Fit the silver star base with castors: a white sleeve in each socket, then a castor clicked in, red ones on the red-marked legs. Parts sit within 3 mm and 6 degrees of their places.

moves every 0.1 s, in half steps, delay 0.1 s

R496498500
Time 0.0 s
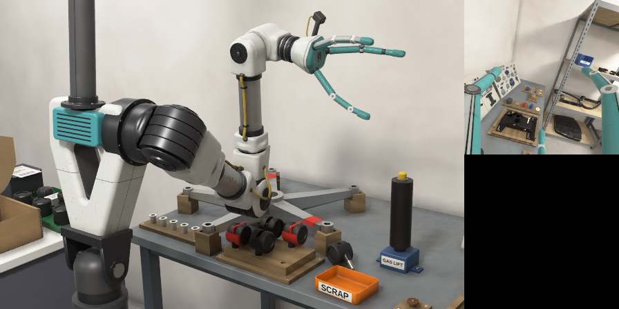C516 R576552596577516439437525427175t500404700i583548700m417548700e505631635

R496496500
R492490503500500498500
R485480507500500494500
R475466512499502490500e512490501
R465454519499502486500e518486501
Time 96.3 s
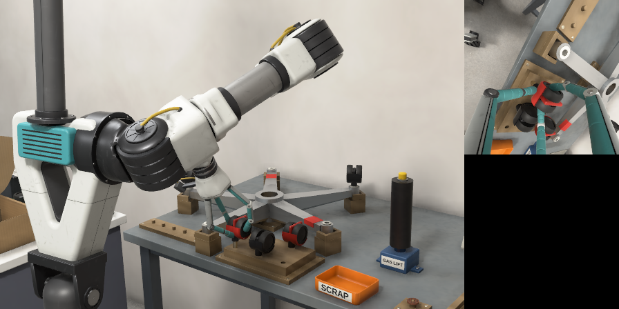C516 R498655641531588535557453567032t500483697i523511699m478511699e539536583

R561432513502500500500t500515495i469486488m530487489e538490401
R592438517e551518384
R612444519502500498500e560542375
R624450520e555556381
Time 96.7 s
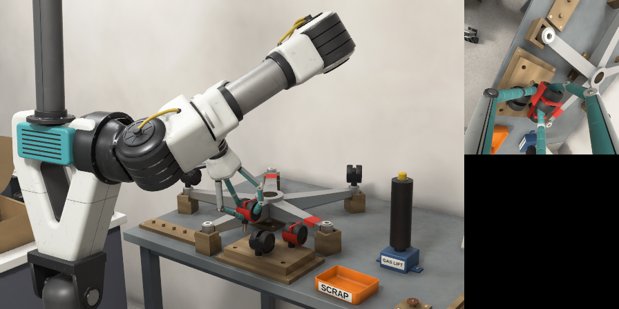C516 R505645642531588536557453567032t500483697i523511699m478511699e544533569

R630458518502502498500
R632466518i468487488m530488488e535554405
R632478516502500496500e530562419
R634492516502500496500e523556434
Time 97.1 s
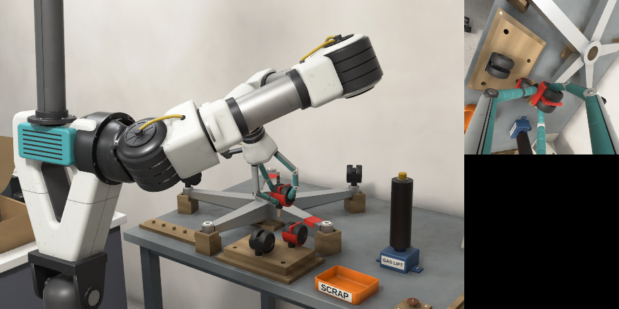C516 R529636646531588536558452566032t500483697i523511699m478511699e552542550

R625512510
R607530506
R572536500502500498500t500514495i468487488m531489488
R538524499
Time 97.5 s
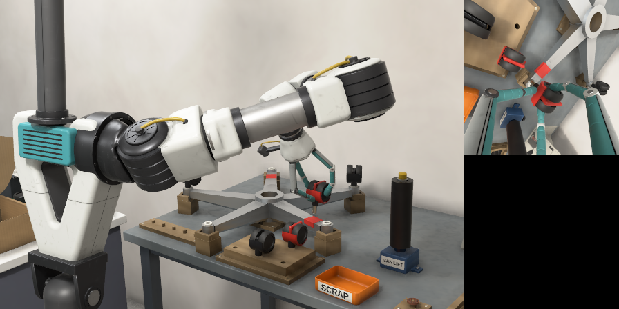C516 R551638649532588537557452566032t500483697i522512699m478512699e555551541

hold
R498498498502500498500
hold
hold
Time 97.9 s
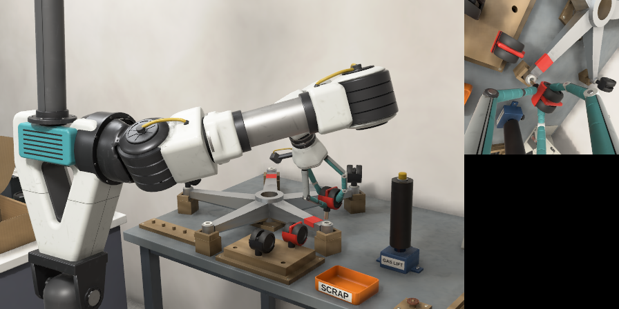C516 R557641648532587537557451566032t500484697i523512699m478512699e556553539

R496504500506500494500t500513496i468488488m532489488
R494512500511500487500
R492516499e506526494
R494512498e506526494
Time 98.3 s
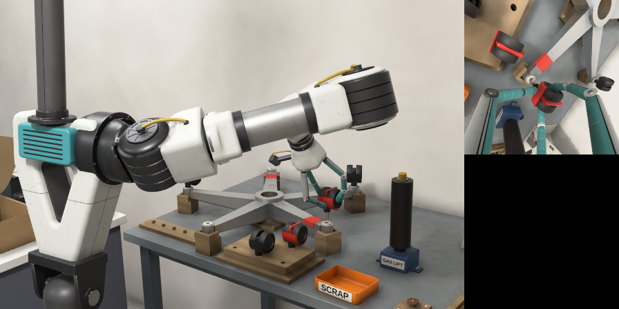C516 R556642649535585540555447565032t500484697i523512699m478512699e556553539

R498508498e505524492
R498506500e502512498
R498506500
R496508500t500512497i467489488
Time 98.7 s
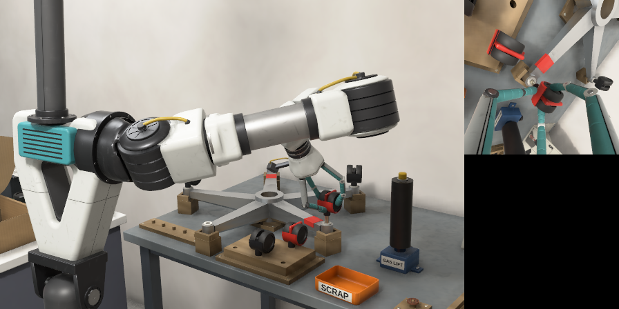C516 R556644649537583542554444563032t500484697i523512699m478512699e557557538

hold
hold
hold
hold
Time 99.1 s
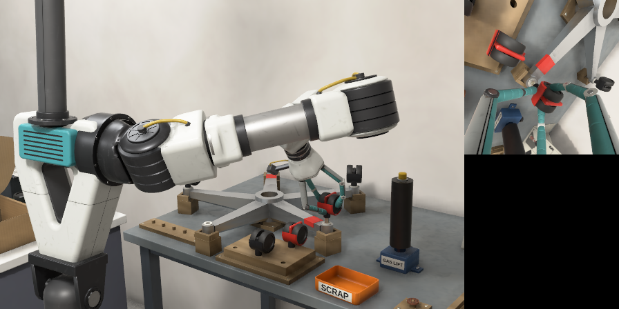C516 R556645649537583542554444563032t500483697i523512699m478512699e557557539

hold
R498510498
R498522500
R498530500
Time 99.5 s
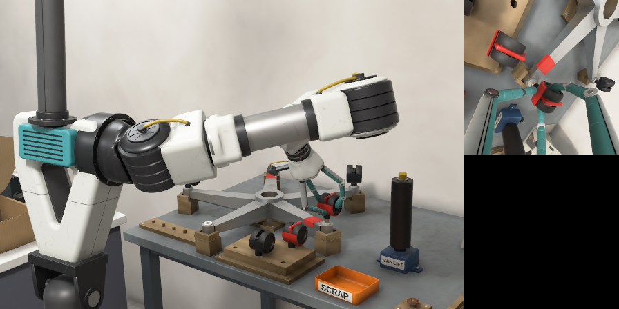C516 R556647649537583542554444563032t500483697i523512699m478512699e557557539

R498528502
R500526502t500511497i466490488
R500528502
R500526502500500500500
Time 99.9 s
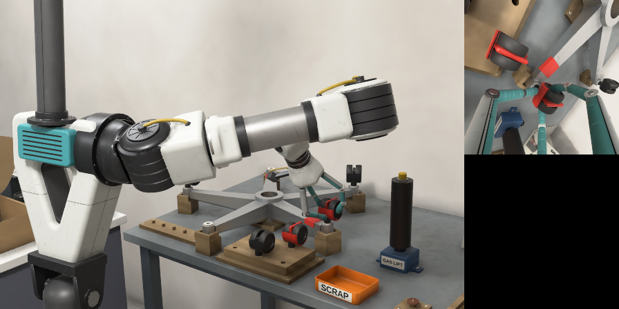C516 R556650649538583542553444563032t500487696i522515699m477515699e557559540

Rt500512496i471481489m529481489
hold
R504518504
hold
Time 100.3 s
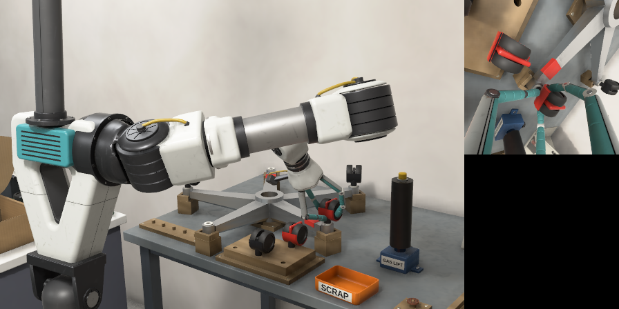C516 R556652649538583542553444563027t500490694i521511699m476511699e557559541

hold
R502502502
R500492500
R498490500
Ri472487489m530488489
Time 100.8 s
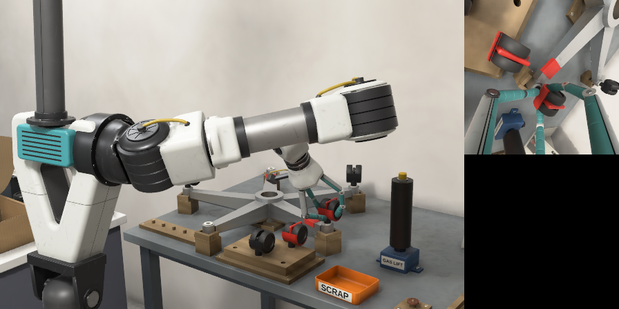C516 R556651649537583542553444563027t500489695i521509699m476509699e557559540

Ri472489490m529489490
hold
hold
R498496500t500512496m529490490
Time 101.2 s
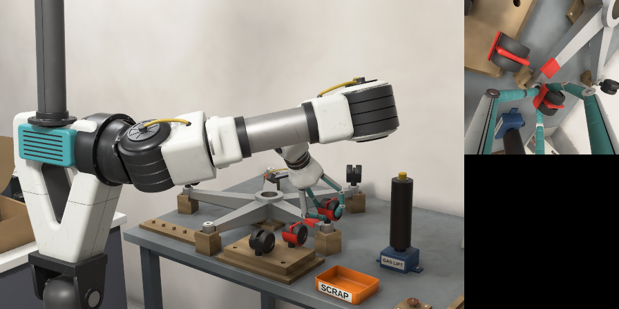C516 R556651649537583542553444563027t500488695i521508699m476509699e557559540

R498494500
hold
hold
R498494500
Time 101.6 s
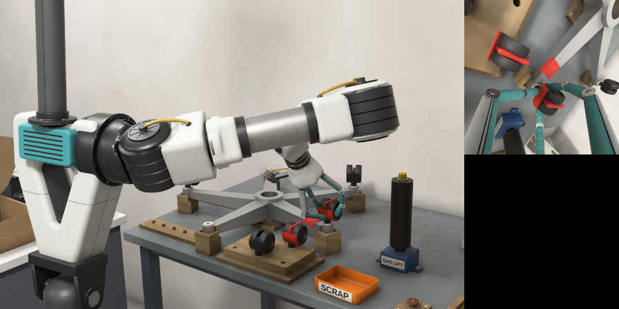C516 R556651649537583542554444563027t500488695i521508699m476509699e557559540

Rt500507498i486495496m515495496
Rt500501500i499500500m500500501
Rt500499500i501501500m499501500
Rt500499500i501501500m499501500
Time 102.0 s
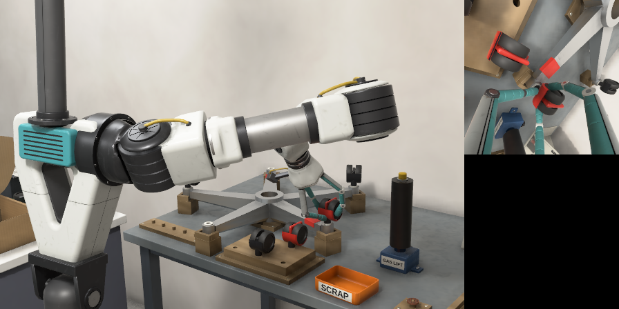C516 R556650649537583542553444563030t500486696i523508699m475508700e557559540

Rt500499499i501502499m499502499
Rt500498500i502502500m498502500
Rt500487501i506506500m494506500
Rt500477503i509508500m491509500
Rt500482503i507507500m494507500
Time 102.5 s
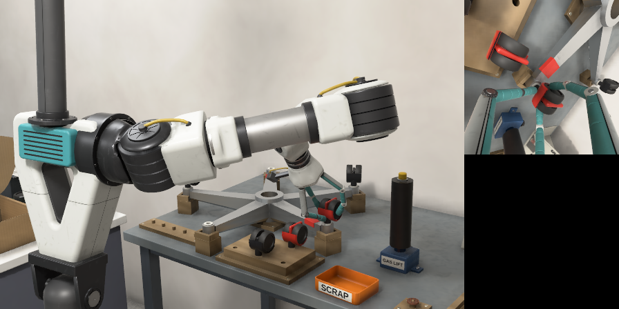C516 R556650649537583542553444563039t500480696i526511699m472511699e557559540

Ri504504500m498504500
Ri501502500m501501500
hold
R494490496
R487476489
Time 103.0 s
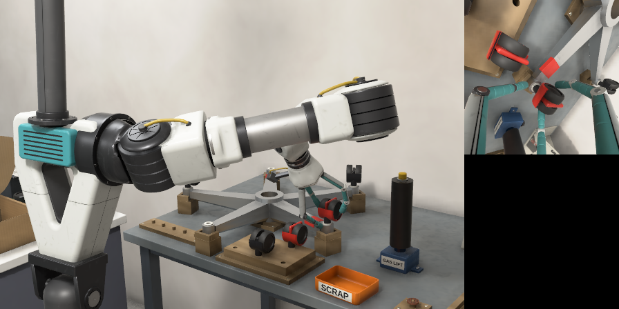C516 R556650649537583542553444563063t500462699i533518699m467519699e557559540

R480460481
R474448474
R463450469e496488470
R447458462498500502500e496484470
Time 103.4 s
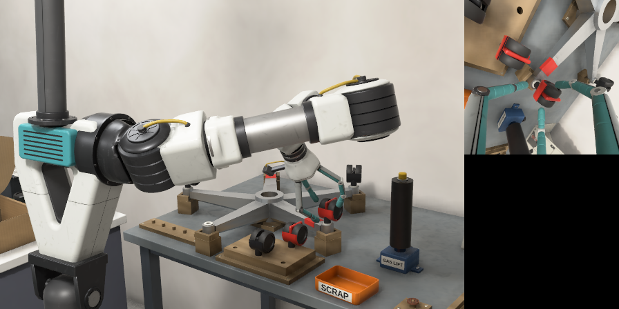C516 R553644646537583542553444563063t500462699i533518699m467519699e557558536

R422472456496500504500
R400486450494500504500
R385498445494500506500
R379506445494500506500
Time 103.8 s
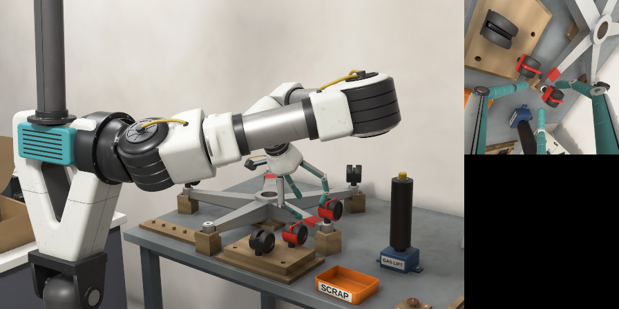C516 R540640638536584541554446564063t500462699i533518699m467519699e556555534

R375514446494500506500e499488536
R376522448492500507500e498484554
R384528451e497484564
R400534458
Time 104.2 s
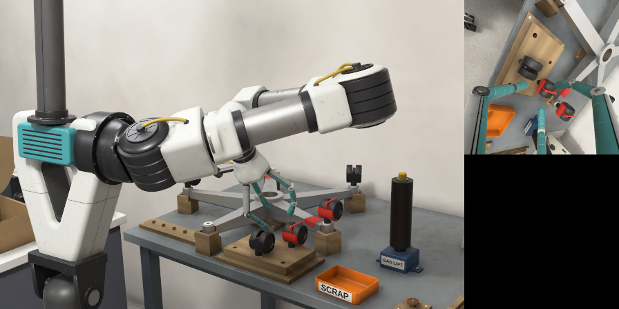C516 R519643628532587538556450566063t500462699i533518699m467519699e556552540

R427530470498500502500
R459518483
hold
hold
